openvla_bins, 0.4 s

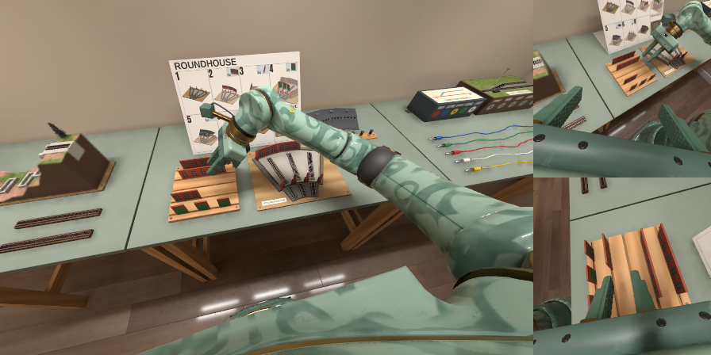R -148 -31 485, -65 56 52, -19 -77 60, 26. L -404 18 178, 39 -13 91, 86 41 -31, 110. Base. Camera 476, 0 -61 -79

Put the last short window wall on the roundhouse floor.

81 162 122 127 129 127 60 128 128 128 128 128 128 255 128 128 128
